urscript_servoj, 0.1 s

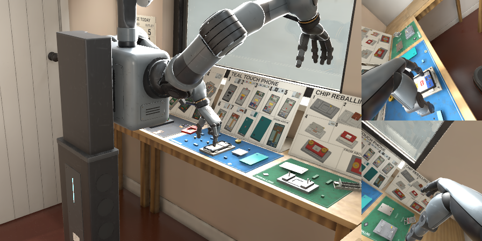R joints 51 132 -31 118 121 -61 18, 467 -421 437, 1 0 -100, 100 0 1, 96, tips 17 -13 122, 29 106 123, 6 107 125, -18 107 121. L joints 88 53 -108 122 69 -28 15, 442 -8 49, 0 11 -99, -17 98 11, 48, tips 16 -3 124, 28 -90 125, 6 -44 74, -13 -41 67. Torso joints 644. Base. Camera -720 -1128 667, 63 70 -32, 75 -66 3
servoj([0.8911, 2.3117, -0.5462, 2.0530, 2.1077, -1.0725, 0.3129]) # right
rq_move(0) # right
set_thumb([0.017, -0.013, 0.122]) # right
set_index([0.029, 0.106, 0.123]) # right
set_middle([0.006, 0.107, 0.125]) # right
set_ring([-0.018, 0.107, 0.121]) # right
servoj([1.5313, 0.9332, -1.8769, 2.1369, 1.1980, -0.4843, 0.2637]) # left
rq_move(128) # left
set_thumb([0.016, -0.003, 0.124]) # left
set_index([0.028, -0.090, 0.125]) # left
set_middle([0.006, -0.044, 0.074]) # left
set_ring([-0.013, -0.041, 0.067]) # left
set_torso([0.644])
set_base([0.000, 0.000, 0.0000])

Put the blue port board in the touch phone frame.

servoj([0.8912, 2.3112, -0.5441, 2.0519, 2.1079, -1.0749, 0.3134]) # right
servoj([1.5713, 0.9257, -1.8883, 2.1434, 1.2532, -0.5358, 0.2485]) # left
set_thumb([0.017, -0.003, 0.124]) # left
set_index([0.027, -0.090, 0.125]) # left
set_base([0.000, 0.000, -0.0002])
